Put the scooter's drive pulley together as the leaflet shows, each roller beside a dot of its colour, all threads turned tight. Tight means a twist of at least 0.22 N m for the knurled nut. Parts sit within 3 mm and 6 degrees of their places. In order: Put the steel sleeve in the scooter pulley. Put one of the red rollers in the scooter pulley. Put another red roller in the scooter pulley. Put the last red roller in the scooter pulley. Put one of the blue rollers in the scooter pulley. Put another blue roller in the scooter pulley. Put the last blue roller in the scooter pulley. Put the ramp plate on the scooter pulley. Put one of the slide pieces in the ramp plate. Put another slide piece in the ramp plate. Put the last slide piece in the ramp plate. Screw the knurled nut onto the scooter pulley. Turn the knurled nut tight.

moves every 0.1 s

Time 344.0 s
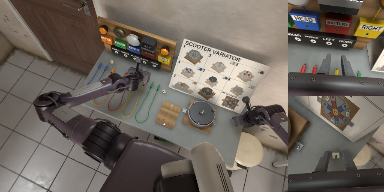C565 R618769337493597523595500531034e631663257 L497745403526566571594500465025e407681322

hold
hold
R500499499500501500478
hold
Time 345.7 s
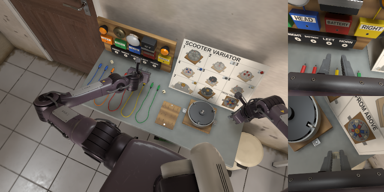C565 R608757339485597518576500565017e631656260 L497745403526566571594500465025e407681322

R485487503500482501500
R485487503500481501500
R485488502500481500500
R484488502500481500500
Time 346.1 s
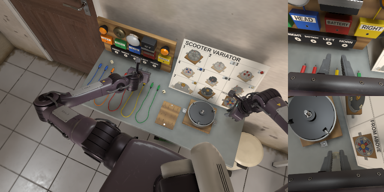C565 R601752341480597513554500584017e628651265 L497745403526566571594500465025e408680322

R484489502500481500500
R485489503500482500500
R485490503500482500500
R485491502500481500500
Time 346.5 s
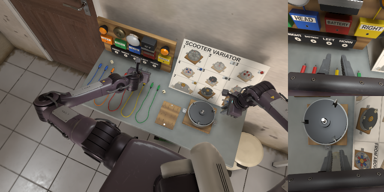C565 R594748343477597507528500596017e624647270 L497745403526566571594500465025e408680322

R485494502500481500500
R484498502500482500500
R485501503500482500500
R486504502500482500500
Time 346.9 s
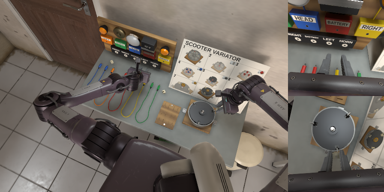C565 R588747345476597499499500600017e618645277 L497745403526566571594500465025e408680322

R489506501500487500500
R494507500501493500500
R498504499501497500500
R500501498
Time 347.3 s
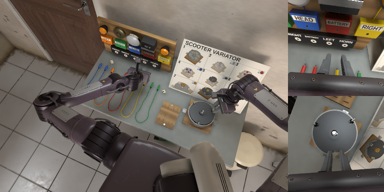C565 R585750345476597498489500599017e615646281 L497745403526566571594500465025e408680322

hold
hold
R499500499
R499502499
R499504499500500501500
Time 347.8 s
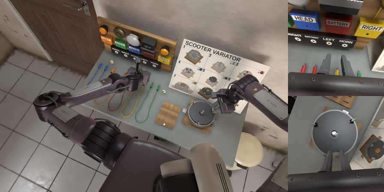C565 R585750345476597498489500599017e615646281 L497745403526566571594500465025e408680322

R500506498
R501506498500500500500
R501506499
R501506499
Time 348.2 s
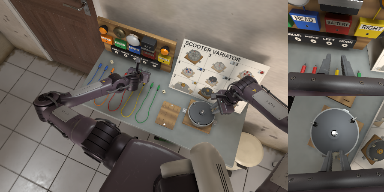C565 R585753345476597497489500599017e614648282 L497745403526566571594500465025e408680322

R501506499
R500504498
hold
hold
